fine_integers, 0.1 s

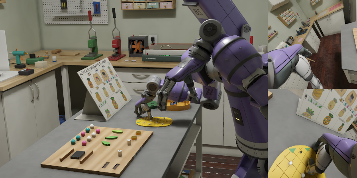R 186 -615 862, -11 9 -99, 36 -92 -12, 21, tips 16 22 107, 17 70 108, 6 45 63, -11 43 56. L 427 234 1220, 0 0 -100, -100 0 0, 96, tips 15 12 123, 21 -106 124, 4 -106 125, -13 -107 122. Base. Camera 954 1235 1569, -35 -90 -26, -93 37 -4
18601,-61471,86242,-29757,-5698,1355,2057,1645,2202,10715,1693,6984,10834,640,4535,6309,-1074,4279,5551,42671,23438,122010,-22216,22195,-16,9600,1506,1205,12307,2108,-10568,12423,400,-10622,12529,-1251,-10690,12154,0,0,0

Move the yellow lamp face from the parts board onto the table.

18585,-61459,86218,-29723,-5693,1372,595,1745,3001,10416,1794,6184,10533,642,4496,6339,-1077,4282,5545,42648,23443,122033,-22214,22195,-21,9600,1506,1205,12307,2108,-10568,12423,400,-10622,12529,-1252,-10690,12154,-27,0,-4
